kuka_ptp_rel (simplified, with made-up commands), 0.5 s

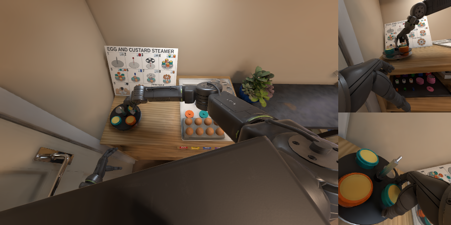R joints 61 9 -89 76 44 -46 29, 526 105 49, 3 -1 -100, 66 75 1, 65, tips 12 1 105, 20 77 106, 6 78 106, -8 34 54, -18 33 47. L joints -53 25 6 121 92 -18 -38, 265 218 8, 27 -57 -78, -96 -9 -27, 81, tips 13 10 103, 18 -89 104, 3 -90 105, -11 -90 102, -24 -88 86. Torso joints 798. Base. Head -15 60. Camera 116 -16 631, 48 -13 -87, -26 -97 0

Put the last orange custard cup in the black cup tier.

R: PTP_REL {A1 2.80, A2 3.79, A3 1.80, A4 7.83, A5 1.65, A6 -4.90, A7 1.19}
R: GRIP(70.0)
R: SET_thumb({thumb_x -0.1, thumb_y -3.0, thumb_z 0.0})
R: SET_index({index_x 0.0, index_y 2.8, index_z 0.0})
R: SET_middle({middle_x 0.1, middle_y 1.4, middle_z 0.0})
R: SET_little({little_x 0.9, little_y 0.0, little_z 1.1})
L: PTP_REL {A1 -0.02, A2 0.00, A3 -0.03, A4 0.04, A5 -0.08, A6 0.04, A7 0.05}
